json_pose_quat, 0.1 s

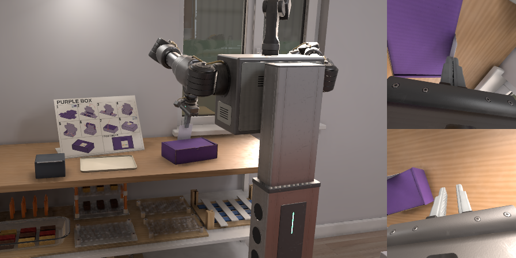R 552 -160 190, 42 17 -89, 4 -99 -17, 20. L 619 111 153, 26 3 -97, 95 14 26, 0. Base. Camera -1328 832 647, 90 -35 -24, -36 -93 3
{"right": {"position": [0.552, -0.160, 0.190], "rotation": [0.086, -0.972, -0.003, -0.218], "gripper": 0.020}, "left": {"position": [0.619, 0.111, 0.153], "rotation": [0.088, 0.647, 0.751, 0.098], "gripper": 0.000}, "base": [0.000, 0.000, 0.000]}

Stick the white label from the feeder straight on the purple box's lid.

{"right": {"position": [0.551, -0.161, 0.190], "rotation": [0.087, -0.972, -0.002, -0.218]}, "left": {"position": [0.604, 0.108, 0.198], "rotation": [0.091, 0.647, 0.750, 0.104]}}
